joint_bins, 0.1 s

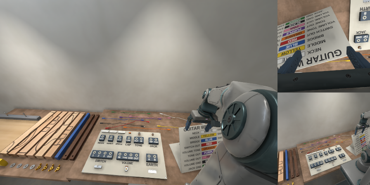R joints 20 -1 -8 119 1 61 -27, 379 -164 306, 0 1 -100, 2 100 1, 102. Torso joints 585. Base. Camera 13 154 769, 85 5 -53, 6 -100 0

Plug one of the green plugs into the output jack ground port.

123 129 133 124 132 131 148 144 128 128 128 128
